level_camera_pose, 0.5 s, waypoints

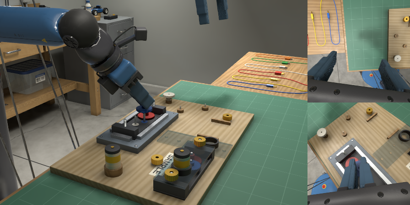R -19 283 732, 55 77 32, 50 0 -87, 11. L 178 140 1036, 18 98 -12, -66 3 -75, 94. Base. Camera 370, 0 37 93, 100 0 0
R495571433555577532550500413011 L545535509518598488434503425094 B500500500

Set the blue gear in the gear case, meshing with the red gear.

R495576433555577532550500413008
